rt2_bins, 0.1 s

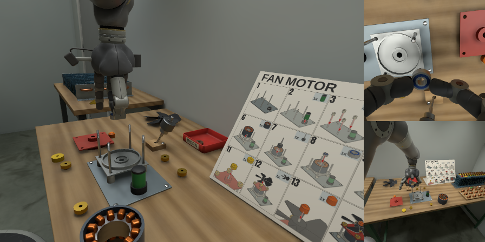R 462 -359 939, 1 4 -100, 29 96 4, 19, tips 0 -26 159, 30 95 176, 0 16 161, -30 95 176. Camera 223 -852 1111, 66 67 -33, 73 -69 5

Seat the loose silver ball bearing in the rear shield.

0 124 115 123 128 127 138 248 128 128 128 128 128 128 128 128 128 128 128 128
